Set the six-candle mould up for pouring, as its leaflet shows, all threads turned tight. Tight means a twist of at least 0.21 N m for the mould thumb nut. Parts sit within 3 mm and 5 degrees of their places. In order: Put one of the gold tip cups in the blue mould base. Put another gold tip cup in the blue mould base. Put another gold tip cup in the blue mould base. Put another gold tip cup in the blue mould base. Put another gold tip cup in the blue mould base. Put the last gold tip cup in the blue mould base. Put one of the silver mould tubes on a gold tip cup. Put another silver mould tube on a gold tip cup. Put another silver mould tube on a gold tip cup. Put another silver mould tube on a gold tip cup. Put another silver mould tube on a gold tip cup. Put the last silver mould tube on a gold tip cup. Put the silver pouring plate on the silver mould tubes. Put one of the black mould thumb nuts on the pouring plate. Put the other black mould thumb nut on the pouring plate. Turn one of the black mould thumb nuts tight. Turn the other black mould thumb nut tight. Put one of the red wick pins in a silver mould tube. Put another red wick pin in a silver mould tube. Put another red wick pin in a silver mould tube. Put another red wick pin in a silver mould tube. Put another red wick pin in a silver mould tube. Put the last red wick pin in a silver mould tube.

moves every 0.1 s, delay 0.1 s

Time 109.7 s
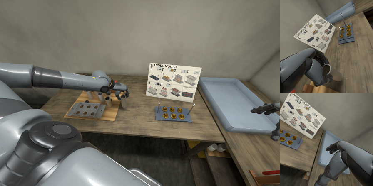C545 R622588294500600500532500595096t517487622i529606623m506607625r482607621e616554181 L470624366500600499417499445031t517478623i526430624m506430624r487459558e392534299 E527545

L553498511
L552500509501499500500
L553499508
L552499505
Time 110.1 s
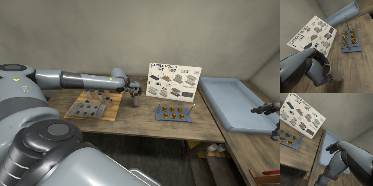C545 R622588294500600500532500595096t517487622i529606623m506607625r482607621e616554181 L493624371500600499417499444031t517478623i526430624m506430624r487458557e400549313 E527545

L554499502501499500500
L554499499
L553499496
L553499494
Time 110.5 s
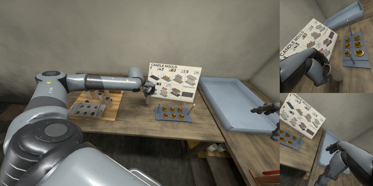C545 R622588294500600500532500595096t517487622i529606623m506607625r482607621e616554181 L517623372499600499418499443031t517478623i526430624m506430624r487458557e414561324 E527545

L553499492501499499500e541515515
L552499490e542512512
L551500488e545511510
L551500487e545510507
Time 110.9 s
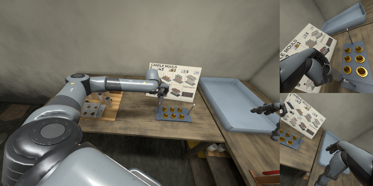C545 R622588294500600500532500595096t517487622i529606623m506607625r482607621e616554181 L541623369500600500418500442031t517478623i526430624m506430624r487458557e433569331 E527545

L552499486e547509504
L551498486e547506501
L548499486500499500500e545503498
L543500488e541502496
